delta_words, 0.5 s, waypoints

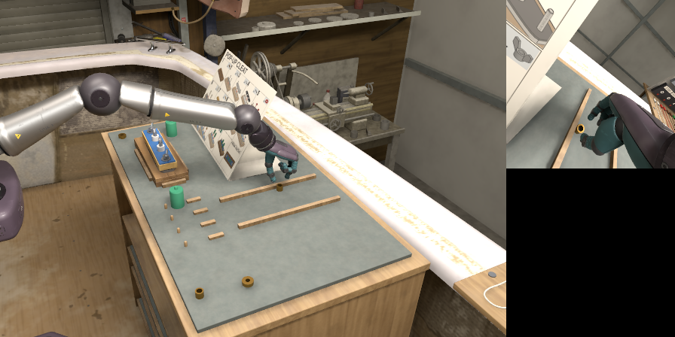R 80 731 1160, 0 100 0, 91 0 41, 16, tips 15 25 124, 15 69 126, 6 43 74, -10 40 66, -21 39 59. Base. Camera 792, 0 52 85, 100 0 0

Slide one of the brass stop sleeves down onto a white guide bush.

R left 2 down 32 away 1 open 1t500500500i500500500m500500500r500500500l500501499 B500500500
